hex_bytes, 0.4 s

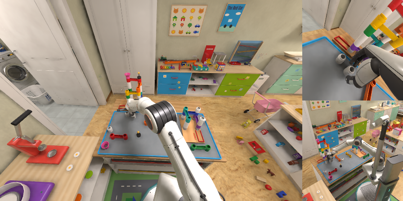R -174 798 666, 1 100 0, -14 0 99, 49, tips 21 32 176, 33 102 178, 9 102 178, -14 57 93, -30 55 84. Base. Camera 1633, 0 68 74, 100 0 0

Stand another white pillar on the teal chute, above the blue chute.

8087FF894800800800C898018398018017BE8028007AC803800800800800800800800800800
